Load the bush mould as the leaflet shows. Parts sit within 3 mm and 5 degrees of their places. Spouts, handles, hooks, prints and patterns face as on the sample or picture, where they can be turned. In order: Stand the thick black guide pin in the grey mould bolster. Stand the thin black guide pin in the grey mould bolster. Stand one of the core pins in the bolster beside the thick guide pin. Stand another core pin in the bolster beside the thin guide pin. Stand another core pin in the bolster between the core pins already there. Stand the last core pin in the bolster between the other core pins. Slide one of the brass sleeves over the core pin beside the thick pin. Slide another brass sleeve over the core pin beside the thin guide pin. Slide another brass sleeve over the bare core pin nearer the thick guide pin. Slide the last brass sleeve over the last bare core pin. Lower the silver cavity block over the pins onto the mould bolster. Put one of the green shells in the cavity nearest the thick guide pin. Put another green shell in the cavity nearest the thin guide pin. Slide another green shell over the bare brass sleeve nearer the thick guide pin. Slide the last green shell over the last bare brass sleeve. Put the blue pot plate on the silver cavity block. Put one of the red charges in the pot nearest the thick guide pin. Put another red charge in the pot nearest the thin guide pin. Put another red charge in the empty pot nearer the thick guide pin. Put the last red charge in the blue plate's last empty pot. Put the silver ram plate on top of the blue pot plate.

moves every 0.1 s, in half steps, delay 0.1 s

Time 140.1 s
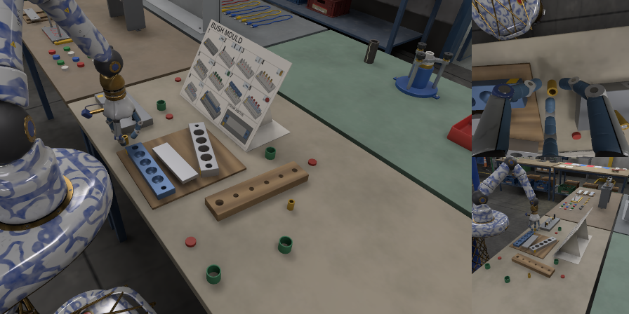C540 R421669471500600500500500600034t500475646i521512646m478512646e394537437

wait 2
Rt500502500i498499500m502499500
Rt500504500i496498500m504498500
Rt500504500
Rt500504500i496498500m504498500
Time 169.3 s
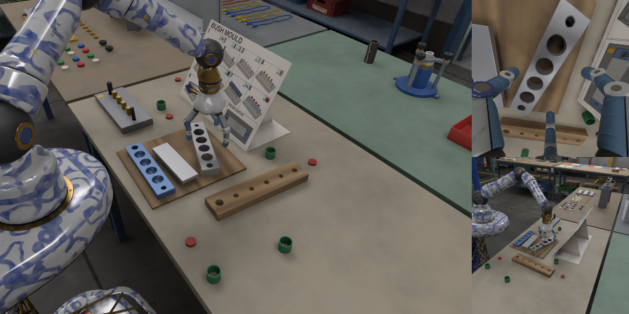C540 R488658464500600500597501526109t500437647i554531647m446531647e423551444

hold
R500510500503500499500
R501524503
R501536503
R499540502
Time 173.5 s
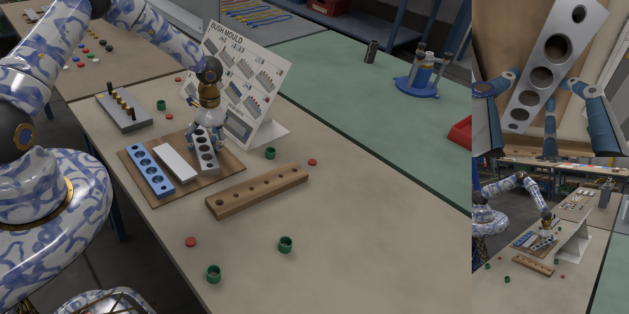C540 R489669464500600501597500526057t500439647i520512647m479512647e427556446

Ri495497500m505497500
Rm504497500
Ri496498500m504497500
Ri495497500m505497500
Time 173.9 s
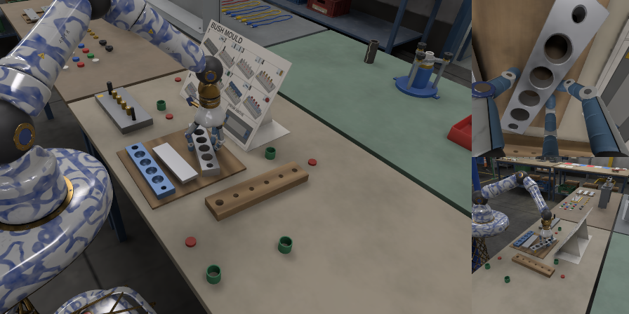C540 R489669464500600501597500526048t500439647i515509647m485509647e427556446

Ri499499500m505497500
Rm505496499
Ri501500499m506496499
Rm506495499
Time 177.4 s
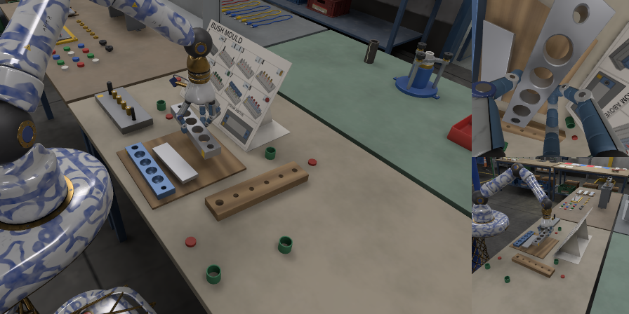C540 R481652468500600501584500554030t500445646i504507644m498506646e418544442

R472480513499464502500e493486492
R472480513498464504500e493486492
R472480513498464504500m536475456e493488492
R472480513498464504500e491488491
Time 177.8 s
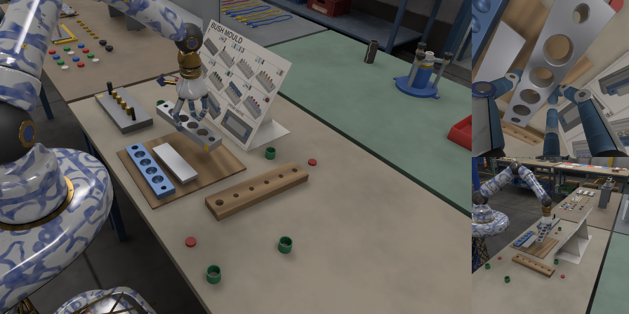C540 R475650472500600501566500575030t500445646i504507644m498506646e415542440

R472478513499464502500e491488491
R472478513497466501500e491486491
R472480513497466501500
R473480516497464501500
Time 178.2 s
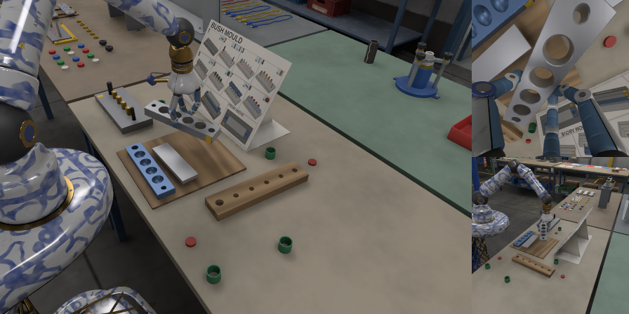C540 R469648475500600501542500591030t500445646i504507644m498506646e412539438

R473480514496464503500
R473480516496464503500
R473480516497464501500
R473480516497464501500
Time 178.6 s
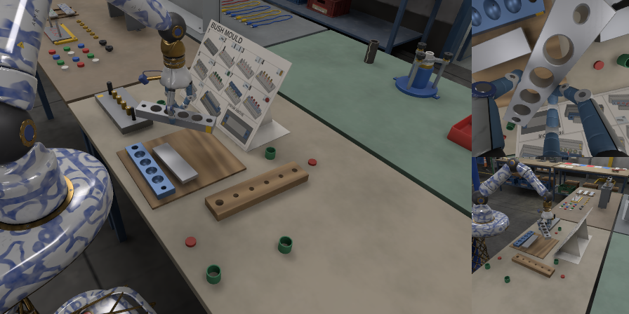C540 R463647479499600500515500599030t500445646i504507644m498506646e411537437

R473482516498464499500
R474484516498464499500
R474484516497466501500
R476484517497468501500
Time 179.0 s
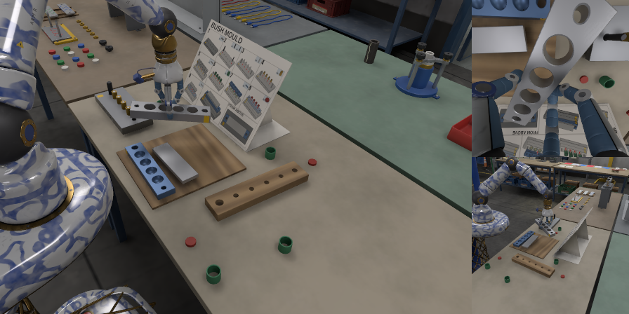C540 R458645482500600500490500600030t500445646i505506644m498506646e410535436

R480486515498472499500
R487488509498480499500e489502504
R492488503
R498488499498498499500
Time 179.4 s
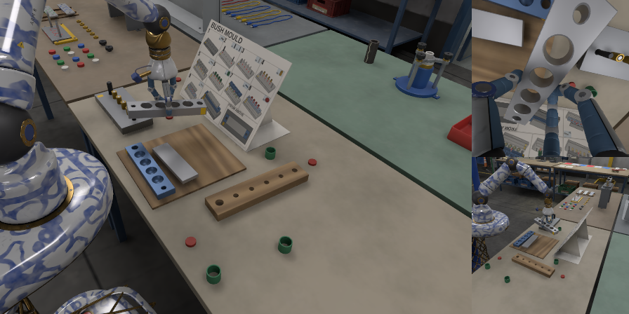C540 R453645486499600500467500594030t500445646i504507644m498506646e409535436

hold
R499488497496500498500
hold
hold
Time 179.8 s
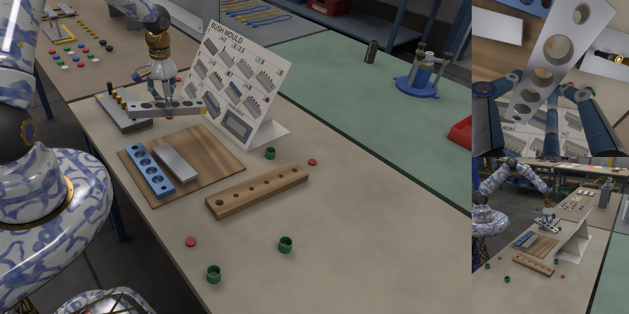C540 R453645486499600500466500594030t500445646i505506644m497506646e408535436

hold
hold
R499486497
R500486496
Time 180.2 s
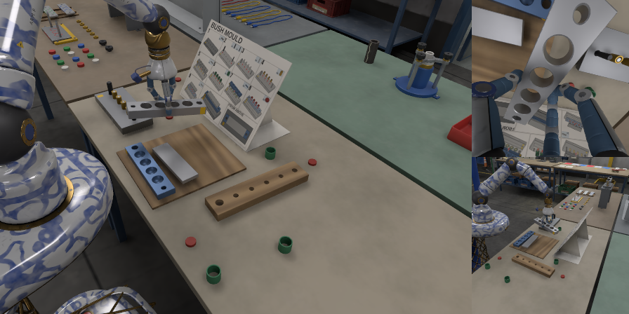C540 R453645486500600500466500594030t500445646i505507644m497506646e408536436

hold
hold
hold
R492488503498490499500
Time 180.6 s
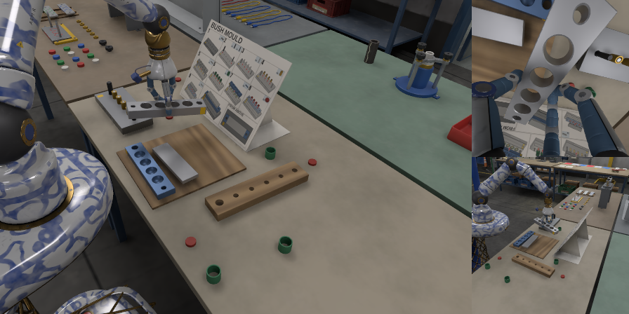C540 R453645486500600500466500594030t500445646i505506644m497506646e408535436

R487488509498482499500
R481486515496474498500
R478488518496468498500
R475488519498464499500
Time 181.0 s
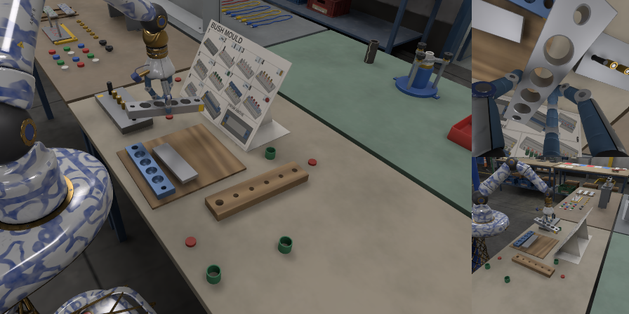C540 R450645488500600499454500589030t500445646i505507644m497506646e408535436

R475486519498464499500
R477486520498464499500
R476488522498464499500
R479488521499464497500i466476462
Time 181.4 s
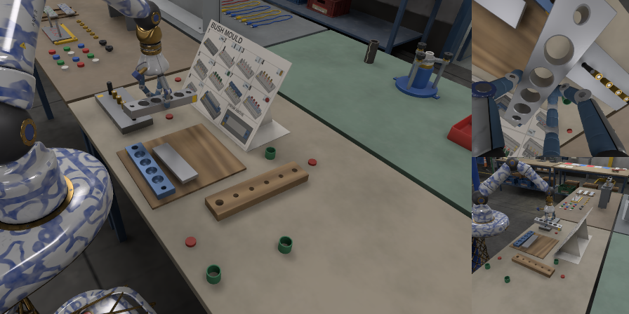C540 R445645493499600499431500573030t500445646i504507644m498506646e408536437

R479486521499466497500
R479486521498466499500
R478488523499464497500
R479488521499464497500e492508507
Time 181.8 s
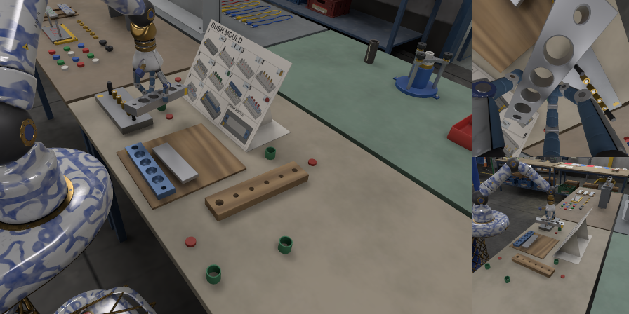C540 R441644498500600499416500554030t500445646i504507644m498506646e408538438

R479486521499466497500e492508507
R480486524499466497500e496510509
R480488524499464497500m535475457e497510507
R481486522502464496500e496508509
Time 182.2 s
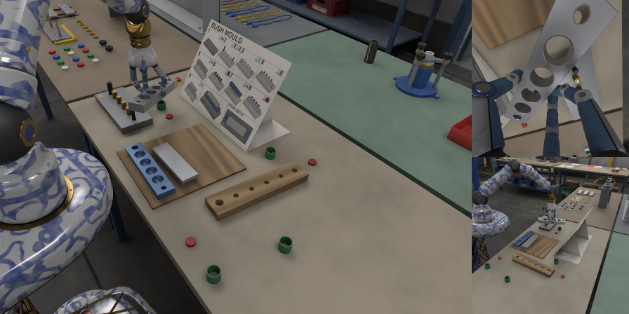C540 R436644504500600499403500526030t500445646i504507644m498506646e408540440

R481486522502464496500m536475456e497506507
R478486523499464497500e500510509
R479488521499466497500e497512510
R480486524502466496500e496510509
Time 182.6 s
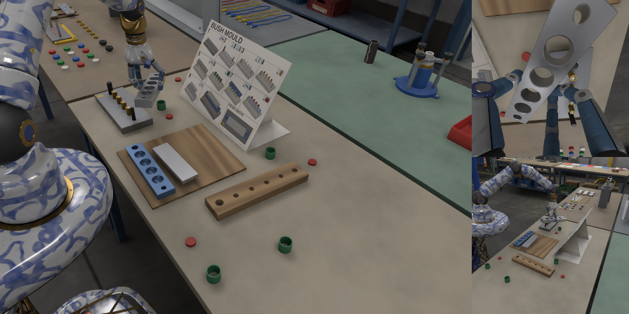C540 R431645509500600499400500498030t500445646i504507644m498506646e408543442

R481486522502464496500e497510510
R481486522502464496500e497510510
R481486522502466496500e495512511
R478486523501466498500e495514511
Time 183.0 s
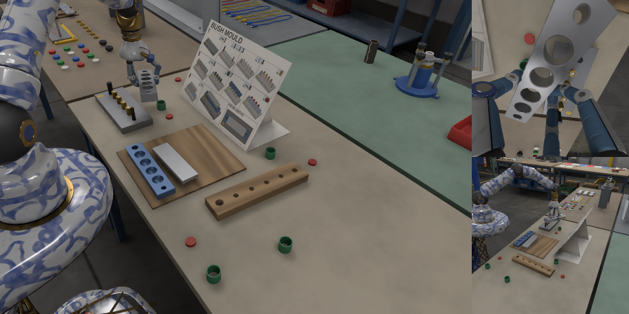C540 R428644514500600499403500474030t500445646i505506644m497506646e409546444

R480486524501466498500e497516510
R480492524504470497500e494516513
R483496521504476497500e492516512
R487496514502486496500
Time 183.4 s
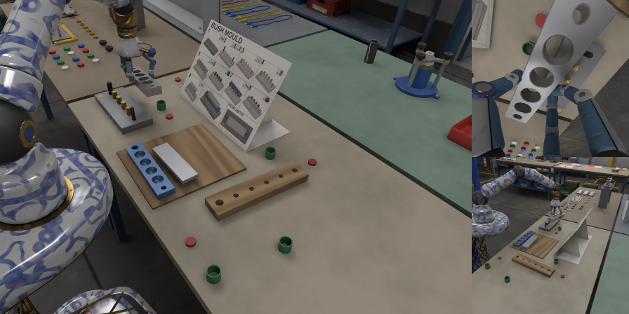C540 R423645521500600499415499448030t500445646i505506644m497506646e408551447

R492496507
R495494502
hold
R498486499504500497500
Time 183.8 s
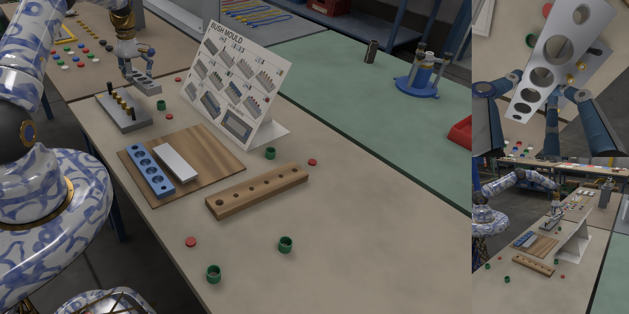C540 R421647523501600498418499442030t500445646i505507644m497506646e407554449

hold
hold
R501486498503500499500
hold
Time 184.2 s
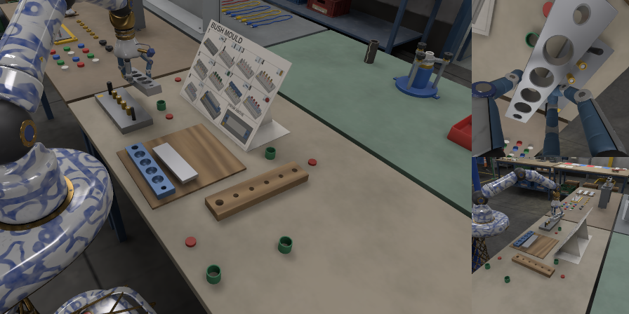C540 R420647523501600499418500442030t500445646i504507644m497506646e407554449

R497486496504500497500
R489486490505500498500
R481486484507498499500
R472488480506498501500
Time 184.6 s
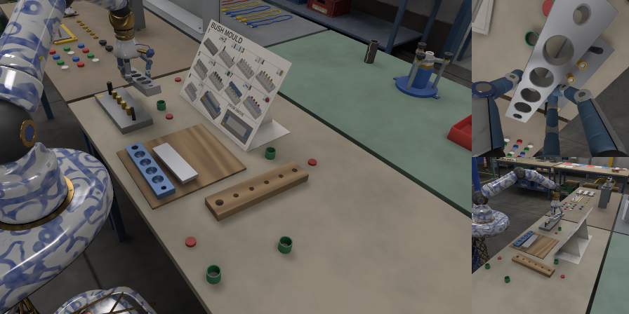C540 R419647523500600501418500442030t500445646i504506644m498506646e407552448

R465486476508500502500
R460486472510500503500
R461486470512498503500
R462488473512498503500
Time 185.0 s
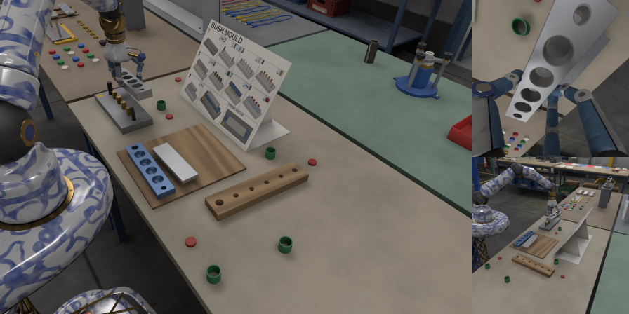C540 R412647518497600506419501442030t500445646i504507644m498506646e405545443

R469492476507500503500
R476496482505500503500
R487500489506500501500
R496504494
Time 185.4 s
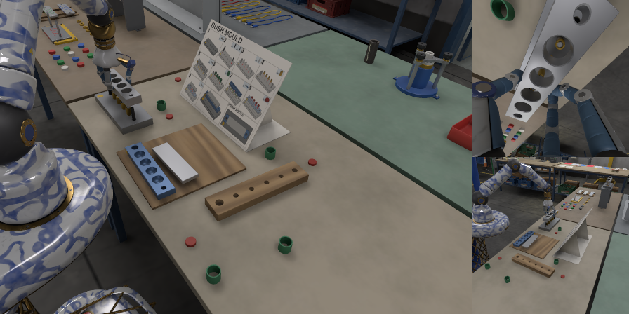C540 R405648513493599511419501441030t500445646i504507644m498506646e404539439

R499506497
R499510497
R499510497e492510512
R501510498e492510512
